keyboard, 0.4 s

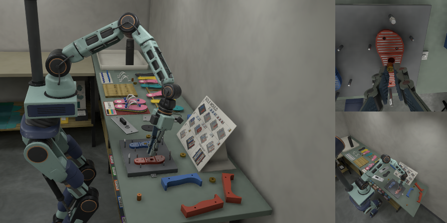R -12 747 1212, -24 96 -16, 51 -2 -86, 12. Base. Camera 1559, 3 41 91, 100 -8 0

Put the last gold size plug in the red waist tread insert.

> f5 x12
